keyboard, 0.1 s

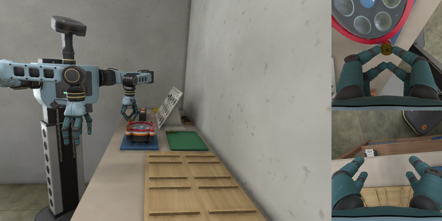R -307 260 635, 2 100 -1, -1 1 100, 87, tips 19 -52 131, 19 52 131, -19 52 131, -19 -52 131. L -199 298 1043, -1 100 0, -89 -1 -45, 18, tips 18 17 130, 19 -18 130, -19 -6 127, -19 6 127. Base. Camera 422, 1 23 97, 100 -5 0

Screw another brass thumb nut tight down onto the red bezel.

L> d4 e12 x14
